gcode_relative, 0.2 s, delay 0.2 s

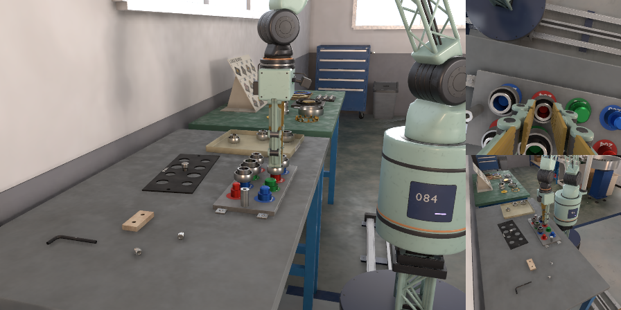R 337 -427 879, 0 0 -100, 100 9 0, 28. Base. Camera 1432 -188 1218, -91 -30 -29, -31 95 -1

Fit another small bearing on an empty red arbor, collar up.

G91 G1 X0.0 Y0.0 Z0.0 A0.0 B0.0 C0.0 S44.2
